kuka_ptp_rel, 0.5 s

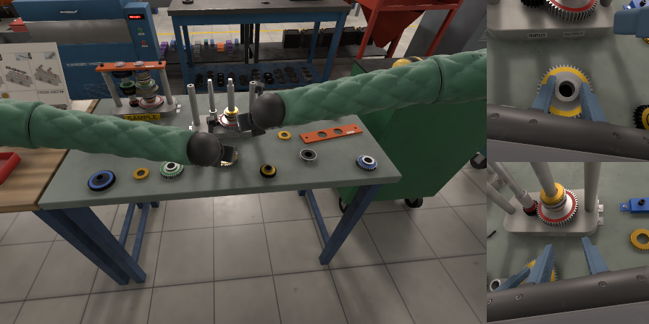R joints 96 43 -110 123 -143 62 85, 765 -83 102, 69 17 -71, 24 -97 0, 44. L joints 88 35 -110 123 -151 64 88, 717 -1 31, 66 -24 -71, -35 -94 0, 37. Torso joints 635. Base. Head -6 45. Camera 145 -8 575, 69 -7 -72, -10 -100 0

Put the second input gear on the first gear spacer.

R: PTP_REL {A1 -0.68, A2 8.77, A3 -3.16, A4 11.69, A5 -6.47, A6 -0.37, A7 -0.23}
L: PTP_REL {A1 0.27, A2 -0.02, A3 0.11, A4 -0.04, A5 0.44, A6 -0.04, A7 -0.17}
L: GRIP(27.4)
SET_torso({t1 1.0})
